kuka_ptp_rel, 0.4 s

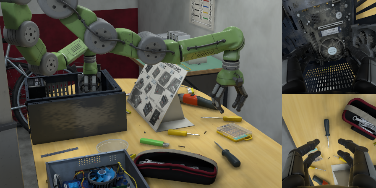R joints 17 44 16 37 139 120 -36, 646 -368 212, 0 0 -100, -93 38 0, 48, tips 19 -32 146, 18 32 147, -18 32 147, -18 -32 147. L joints 24 4 18 82 133 130 -14, 462 365 112, 0 0 -100, 54 84 0, 104, tips 18 60 147, 18 -60 147, -18 -60 147, -18 59 147. Torso joints 801. Base. Camera -385 -1315 759, 53 78 -34, 82 -57 -2

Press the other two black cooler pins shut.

R: GRIP(47.7)
L: PTP_REL {A1 0.15, A2 3.59, A3 -4.08, A4 -4.57, A5 5.51, A6 -8.32, A7 0.27}
L: GRIP(112.1)
L: SET_thumb({thumb_x 0.0, thumb_y 3.3, thumb_z 0.0})
L: SET_index({index_x 0.0, index_y -3.9, index_z 0.1})
L: SET_middle({middle_x 0.0, middle_y -3.7, middle_z -0.2})
L: SET_ring({ring_x 0.0, ring_y 5.3, ring_z -0.3})
